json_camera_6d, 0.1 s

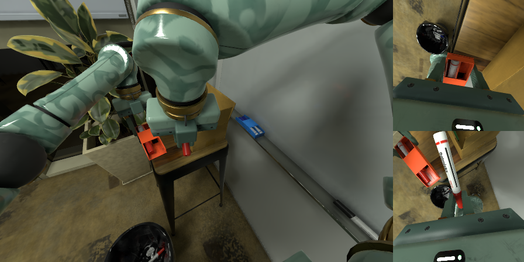R -26 23 304, -4 53 85, 99 -12 12, 17. L -187 -8 470, 11 83 55, 84 -37 39, 55. Base. Head -21 43. Camera 1203, 0 -73 -68
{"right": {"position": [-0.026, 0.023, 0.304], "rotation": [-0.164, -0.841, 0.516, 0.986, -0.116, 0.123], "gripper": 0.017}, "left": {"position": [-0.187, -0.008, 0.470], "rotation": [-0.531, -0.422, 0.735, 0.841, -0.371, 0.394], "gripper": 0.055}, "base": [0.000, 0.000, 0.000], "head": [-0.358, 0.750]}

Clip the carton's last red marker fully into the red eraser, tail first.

{"right": {"position": [-0.035, 0.037, 0.306], "rotation": [-0.274, -0.737, 0.618, 0.962, -0.202, 0.185], "gripper": 0.009}, "left": {"position": [-0.187, -0.007, 0.470], "rotation": [-0.530, -0.420, 0.736, 0.841, -0.370, 0.395], "gripper": 0.044}, "base": [0.000, 0.000, 0.000], "head": [-0.357, 0.750]}
